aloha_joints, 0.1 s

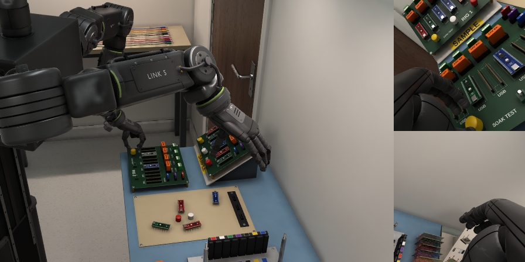R joints 122 34 -112 104 79 -67 73, 560 -100 502, 0 0 -100, 100 0 0, 81, tips 13 -10 103, 18 89 104, 3 90 105, -11 90 102, -24 88 86. L joints -15 84 -83 104 -51 -55 163, 113 475 61, 0 0 -100, -88 -47 0, 23, tips 12 -21 104, 20 -56 105, 6 -57 105, -8 -34 55, -18 -33 49. Torso joints 922. Base. Camera 640 -829 1020, -19 82 -54, 97 24 3
[-0.265, 1.466, -1.442, 1.820, -0.898, -0.952, 2.837, 0.28, 0.012, -0.021, 0.104, 0.020, -0.056, 0.105, 0.006, -0.057, 0.105, -0.008, -0.034, 0.055, -0.018, -0.033, 0.049, 2.126, 0.592, -1.959, 1.811, 1.381, -1.168, 1.273, 1.00, 0.013, -0.010, 0.103, 0.018, 0.089, 0.104, 0.003, 0.090, 0.105, -0.011, 0.090, 0.102, -0.024, 0.088, 0.086, 0.922, 0.000, 0.000, 0.000]

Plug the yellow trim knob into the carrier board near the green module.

[-0.251, 1.481, -1.429, 1.820, -0.886, -0.924, 2.831, 0.29, 0.012, -0.022, 0.104, 0.020, -0.056, 0.105, 0.006, -0.058, 0.105, -0.008, -0.034, 0.055, -0.018, -0.033, 0.049, 2.126, 0.592, -1.959, 1.811, 1.381, -1.168, 1.273, 1.00, 0.013, -0.010, 0.103, 0.018, 0.089, 0.104, 0.003, 0.090, 0.105, -0.011, 0.090, 0.102, -0.024, 0.088, 0.086, 0.922, 0.000, 0.000, 0.000]
